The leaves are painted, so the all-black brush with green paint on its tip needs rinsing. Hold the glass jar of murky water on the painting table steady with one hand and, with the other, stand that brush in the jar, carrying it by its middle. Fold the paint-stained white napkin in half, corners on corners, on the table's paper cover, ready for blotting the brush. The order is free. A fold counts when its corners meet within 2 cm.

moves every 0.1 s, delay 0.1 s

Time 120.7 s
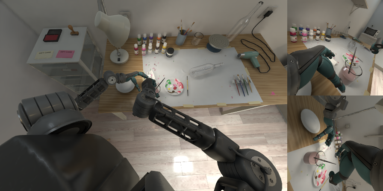C569 R511626306559576527459500591040t515509615i515585616m506543575r490540566e571587223 L496652328571562465456500410096t515513623i521394624m504393625r487393622e384633263

hold
hold
hold
hold
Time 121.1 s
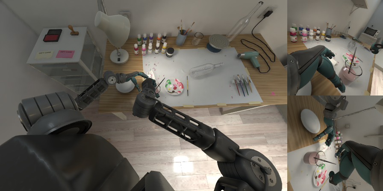C569 R511626306559576527459500591040t515509615i515585616m506543575r490540566e571587223 L496652328571562465456500410096t515513623i521394624m504393625r487393622e384633263

hold
hold
hold
hold
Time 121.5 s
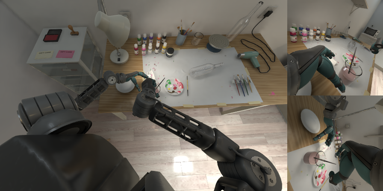C569 R511626306559576527459500591040t515509615i515585616m506543575r490540566e571587223 L496652328571562465456500410096t515513623i521394624m504393625r487393622e384633263

done
